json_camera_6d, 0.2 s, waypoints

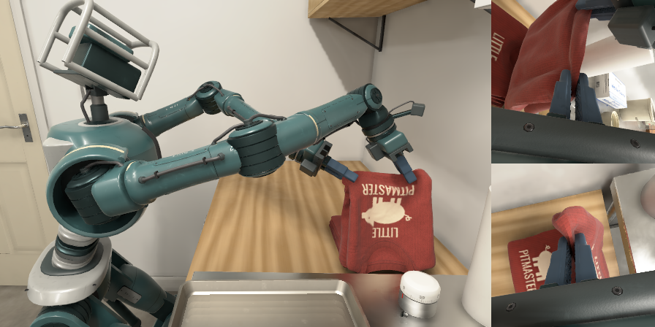R 376 29 725, 57 80 19, -4 26 -96, 7. L 247 34 736, 81 52 -27, -5 -40 -92, 7. Base. Camera 1329, -1 -95 -32
{"right": {"position": [0.376, 0.029, 0.725], "rotation": [0.819, -0.543, -0.185, -0.044, 0.263, -0.964], "gripper": 0.007}, "left": {"position": [0.247, 0.034, 0.736], "rotation": [0.581, -0.757, 0.299, -0.050, -0.400, -0.915], "gripper": 0.007}, "base": [0.000, 0.000, 0.000]}

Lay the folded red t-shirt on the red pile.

{"right": {"position": [0.378, 0.030, 0.731], "rotation": [0.818, -0.546, -0.184, -0.042, 0.262, -0.964], "gripper": 0.006}, "left": {"position": [0.247, 0.035, 0.742], "rotation": [0.580, -0.756, 0.303, -0.051, -0.404, -0.913], "gripper": 0.005}, "base": [0.000, 0.000, 0.000]}
